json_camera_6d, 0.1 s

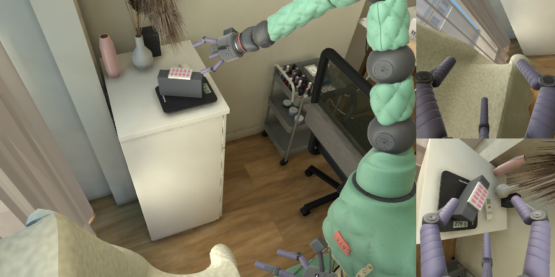R -19 -280 1149, -79 15 59, -52 -68 -52, 92. L 129 293 734, -78 -9 62, 58 -48 66, 102. Camera 896, -1 -66 -75
{"right": {"position": [-0.019, -0.280, 1.149], "rotation": [-0.325, 0.717, -0.616, -0.520, -0.680, -0.518], "gripper": 0.092}, "left": {"position": [0.129, 0.293, 0.734], "rotation": [-0.238, -0.871, -0.431, 0.581, -0.483, 0.655], "gripper": 0.102}}

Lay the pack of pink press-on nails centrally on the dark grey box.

{"right": {"position": [-0.005, -0.278, 1.139], "rotation": [-0.323, 0.717, -0.618, -0.522, -0.680, -0.515], "gripper": 0.092}, "left": {"position": [0.129, 0.292, 0.734], "rotation": [-0.237, -0.871, -0.431, 0.581, -0.483, 0.656], "gripper": 0.102}}
